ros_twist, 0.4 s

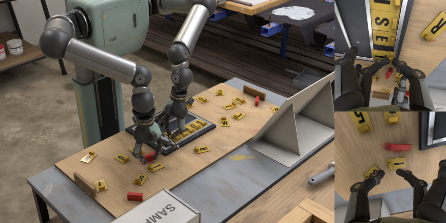R 582 -255 67, 1 5 -100, 16 99 5, 26, tips 0 -22 145, 23 102 129, 0 21 146, -23 103 129. L 535 -106 75, -8 -17 -98, 100 3 -8, 2, tips 0 12 144, 23 -78 145, 0 -8 146, -23 -78 144. Base. Camera 1558 -1018 987, -65 57 -51, 67 74 -3

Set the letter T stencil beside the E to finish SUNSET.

right_twist: {linear: {x: 0.001, y: -0.004, z: -0.032}, angular: {x: 0.00, y: 0.01, z: 0.02}}
right_gripper: {position: 0.027}
right_thumb: {thumb_x: 0.000, thumb_y: 0.000, thumb_z: 0.000}
right_index: {index_x: 0.000, index_y: 0.000, index_z: 0.000}
right_middle: {middle_x: 0.000, middle_y: 0.000, middle_z: 0.000}
right_ring: {ring_x: 0.000, ring_y: 0.000, ring_z: 0.000}
left_twist: {linear: {x: -0.002, y: -0.010, z: -0.020}, angular: {x: 0.00, y: 0.01, z: -0.09}}
left_gripper: {position: 0.000}
left_thumb: {thumb_x: 0.000, thumb_y: 0.000, thumb_z: 0.000}
left_index: {index_x: 0.000, index_y: 0.000, index_z: 0.000}
left_middle: {middle_x: 0.000, middle_y: 0.000, middle_z: 0.000}
left_ring: {ring_x: 0.000, ring_y: 0.000, ring_z: 0.000}
cmd_vel: {linear: {x: 0.000, y: 0.000}, angular: {z: 0.000}}
